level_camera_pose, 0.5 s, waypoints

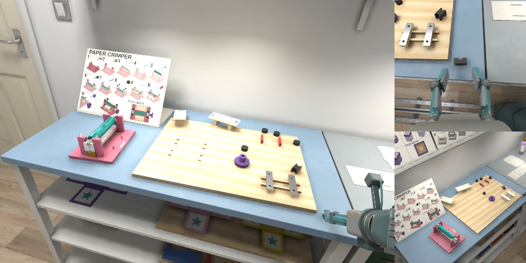R 389 476 391, 11 71 70, 99 0 -16, 51. Base. Camera 529, 3 52 85, 100 -5 0
R597619348511571570599500484051 B500500500

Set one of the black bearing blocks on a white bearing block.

R598627356514571569598500481051
